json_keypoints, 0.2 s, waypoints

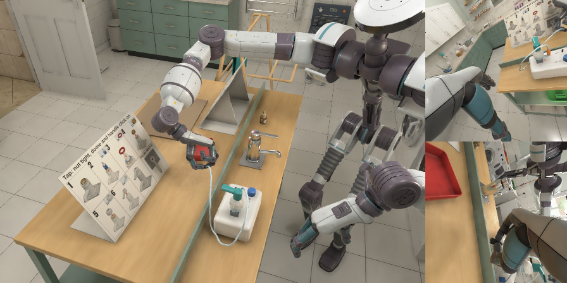R 686 -289 107, 21 52 -83, -90 43 4, 0, tips 24 44 132, 27 71 135, 9 56 79. L 752 229 232, 0 0 -100, -83 56 0, 119, tips 22 14 152, 30 -130 154, 6 -130 154. Base. Camera 1320 396 985, -55 -56 -62, -72 70 0
{"right": {"points": [660.7, -350.9, 206.6, 695.4, -293.3, 106.7, 677.3, -284.7, 107.4], "thumb": [23.5, 43.6, 132.0], "index": [27.0, 71.0, 134.9], "middle": [8.6, 55.7, 79.0]}, "left": {"points": [752.2, 228.9, 351.9, 694.9, 268.0, 231.8, 810.0, 190.1, 231.9], "thumb": [21.5, 13.6, 151.9], "index": [29.9, -129.6, 153.6], "middle": [5.8, -130.2, 154.5]}, "base": [0.0, 0.0, 0.000]}

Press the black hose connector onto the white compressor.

{"right": {"points": [639.5, -358.0, 210.4, 682.4, -286.3, 123.7, 664.4, -277.5, 124.5], "thumb": [27.7, 60.9, 123.5], "index": [31.2, 53.5, 124.5], "middle": [8.7, 55.8, 79.0]}, "left": {"points": [752.2, 228.7, 352.1, 694.8, 268.0, 232.1, 810.0, 190.1, 232.1]}, "base": [0.1, 0.0, 0.000]}
